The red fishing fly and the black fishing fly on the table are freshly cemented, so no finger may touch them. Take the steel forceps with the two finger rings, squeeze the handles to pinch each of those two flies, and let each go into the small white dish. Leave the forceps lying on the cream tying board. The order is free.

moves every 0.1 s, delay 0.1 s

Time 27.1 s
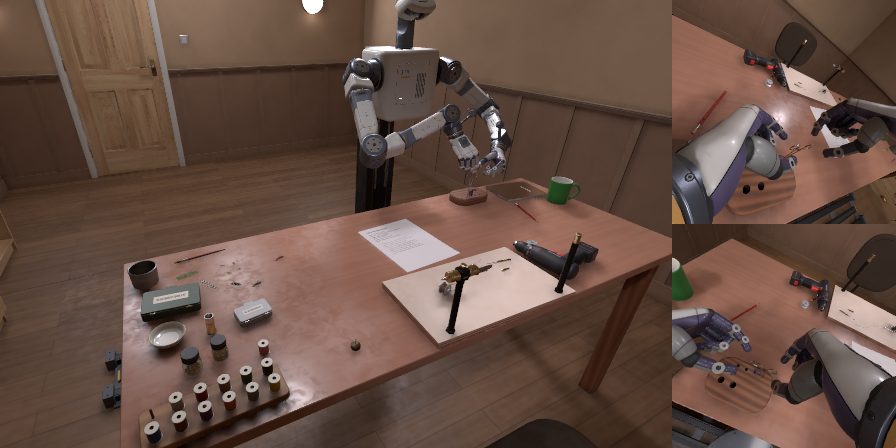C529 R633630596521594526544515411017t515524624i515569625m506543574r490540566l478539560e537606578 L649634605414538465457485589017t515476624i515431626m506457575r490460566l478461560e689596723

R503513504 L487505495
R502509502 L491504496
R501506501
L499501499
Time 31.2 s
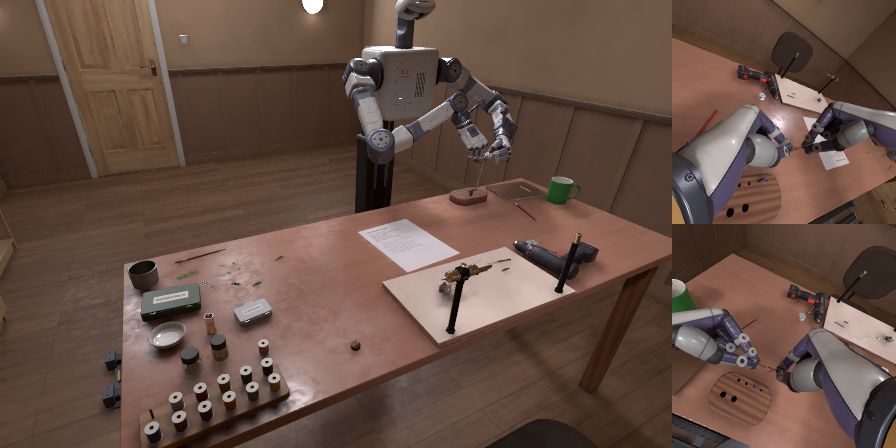C529 R639618590523594525544513411000t512541624i517548625m506545563r490542556l478542551e544601575 L651618597415539464456487589000t510457624i518454624m506455563r490458556l478458551e695590717

R523501465497500496500t505517494e504492495 L538501473497500496500
R518502472498500496500t506520492i504482491r500501500e504493496 L530501479498500497500
R512501481t506523490i504479489 L521500486498500498500
R506500490499500498500t506527488i505477487 L511501493499500499500
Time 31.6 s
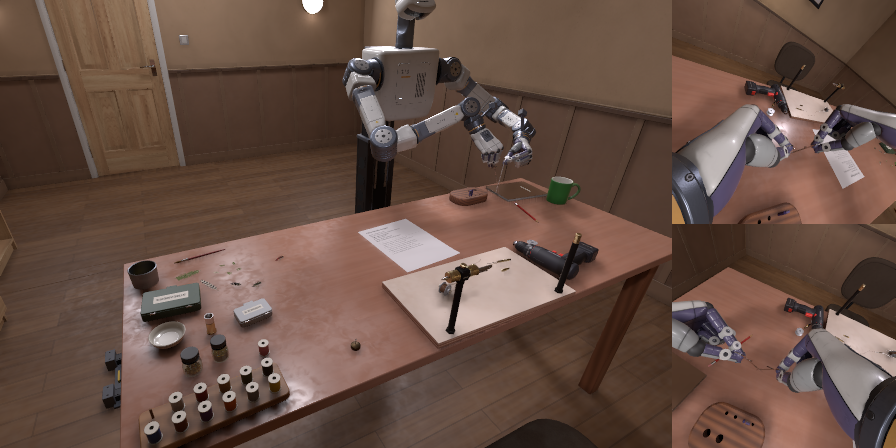C529 R648618577527594521544508411000t512541624i517548624m506546562r490543555l478542551e546598573 L665618586417541462456493589000t510457624i518454624m506455563r490457556l478458551e694596709

Ri505477487m500499501
Rt507527488i505476487 L501500500
hold
R500501500t508530486i506474485
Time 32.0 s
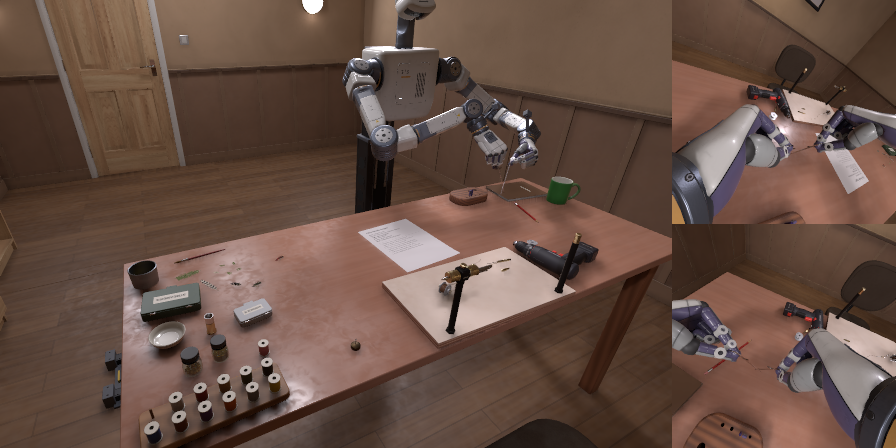C529 R649618574529594520545506411000t511542624i517547624m506545563r490543556l478542551e546598573 L668619584417541462456494589000t510457624i518455624m506455563r490457556l478458551e693598707

Rt507523491i504480490m500501499r500500499
R500500500t506520493i503483492 B500496494
Rt507523491i504480490 B500488485
Rt506521492i503483492 B500478473
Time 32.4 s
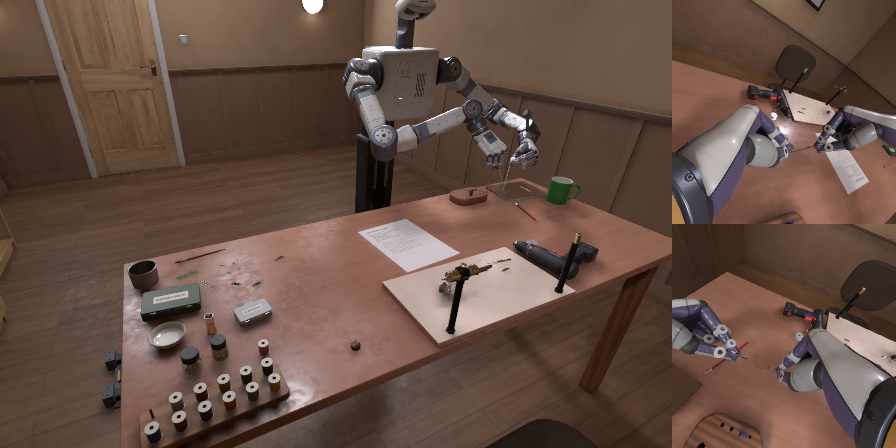C529 R648618573529594520543506410000t511541625i518546624m506546562r490543555l478542551e542598573 L667619583417541463456494590000t509457624i518455624m506455563r490457556l478458551e692597704

R497499498500500500500t506518493i502486493 L496500498 B500469462
Rt506522492i503483492 B501461451
Rt507525490i504480490 B502453442
R499500499t507527488i504477487m500499501 B505446435
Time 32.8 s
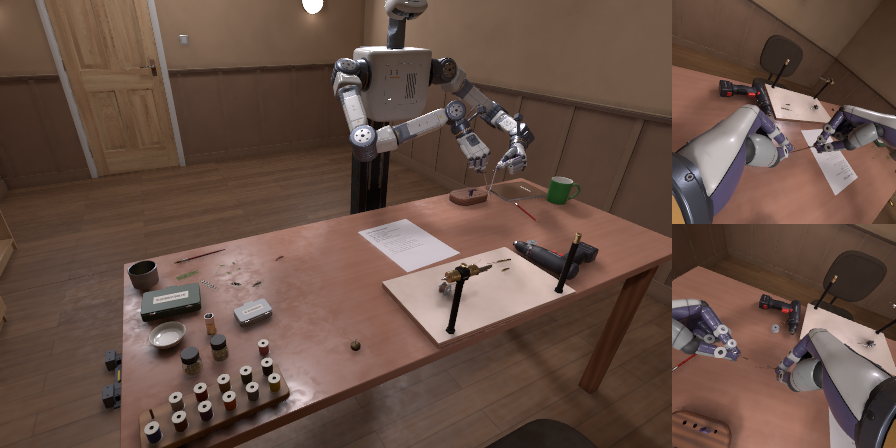C529 R627618561530594517534506406000t511541624i518547624m506546562r490543555l478542551e524598571 L647619569414541471465494594000t509457624i518455624m506455563r490457556l478458551e684598688

Rt508530486i505475485r500500501 B509440429
Rt509533484i506473483 B512436423
B516434420
B521432417
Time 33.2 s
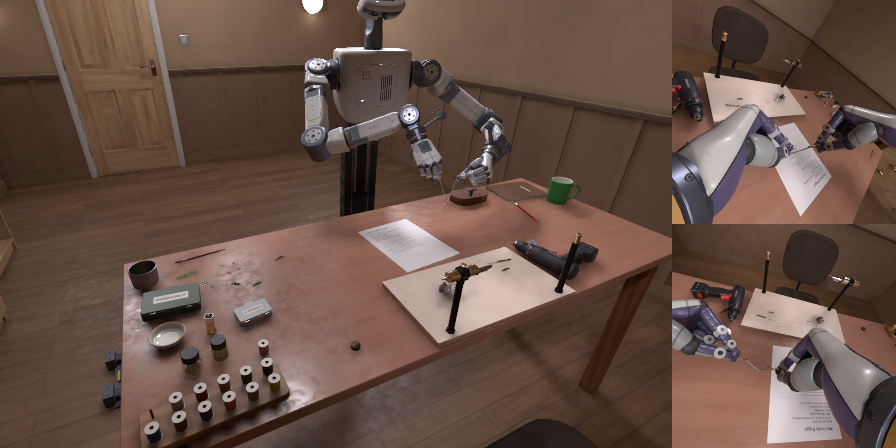C529 R580618538533594510515506401000t510542624i518546624m506545563r490543556l478542551e481598569 L601619542410541489485494599000t510457624i518455624m506455563r490457556l478458551e662598652

B525433418
B528436419
B530440421
B531446426
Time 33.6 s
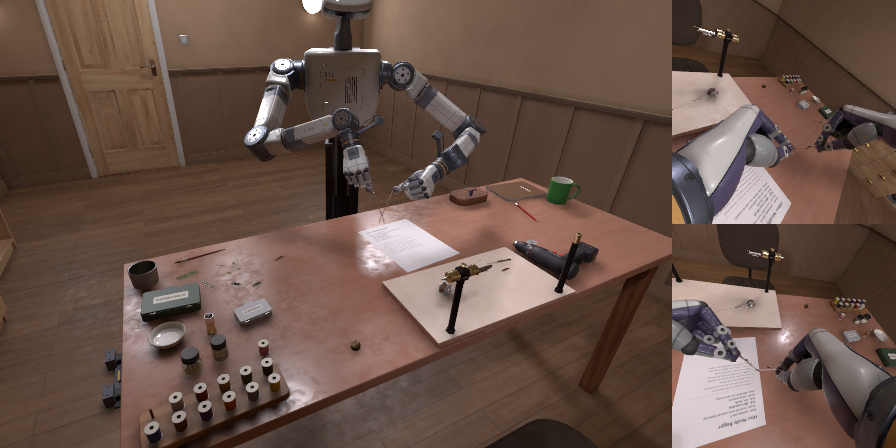C529 R522618518535594502491506401000t510542624i518546624m506545563r490543556l478542551e433598571 L544619517410542510509494599000t510457624i518455624m506455563r490457556l478458551e629598609

B532453432
B530461440
B526468449
B521476459
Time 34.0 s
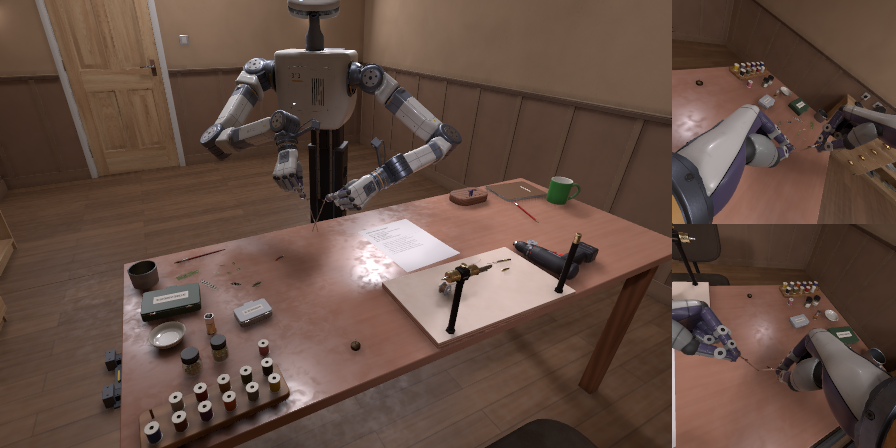C529 R468618506535594495470506405000t510542624i518546624m506545563r490543556l478542551e391598579 L489619501414542530530493595000t510457624i518455624m506455563r490457556l478458551e590598569

B517483470
B511490481
B504496492
hold
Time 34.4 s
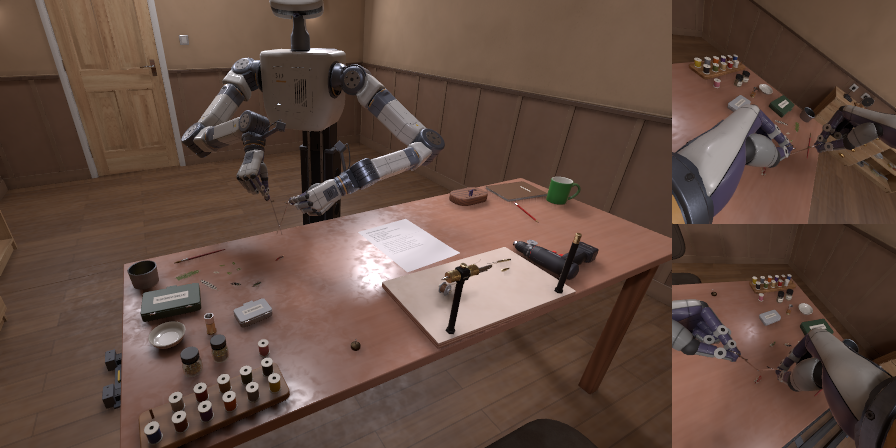C529 R450618504534594492463506407000t510542624i518546624m506545563r490543556l478542551e381598581 L470619497417542536537493593000t510457624i518455624m506455563r490457556l478458551e579598560

hold
hold
hold
hold
